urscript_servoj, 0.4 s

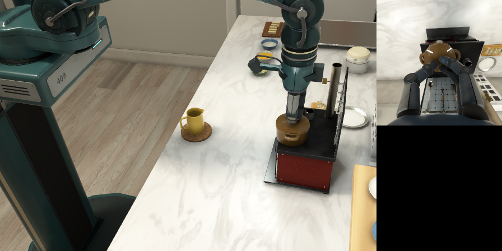R joints 5 -10 59 60 0 61 -86, 635 20 943, 0 0 -100, 0 100 0, 2, tips 0 -10 122, 10 7 123, -10 5 123. Torso joints 737. Camera 689 -603 1436, -32 70 -63, 94 33 -10
servoj([0.0922, -0.1664, 1.0214, 1.0439, -0.0029, 1.0733, -1.4983])
rq_move(250)
set_thumb([0.000, -0.010, 0.122])
set_index([0.010, 0.007, 0.123])
set_middle([-0.010, 0.005, 0.123])
set_torso([0.737])

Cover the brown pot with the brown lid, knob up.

servoj([0.0924, -0.1672, 1.0232, 1.0470, -0.0026, 1.0689, -1.4985])
rq_move(237)
set_thumb([0.000, -0.013, 0.123])
set_index([0.010, 0.010, 0.123])
set_middle([-0.010, 0.008, 0.123])
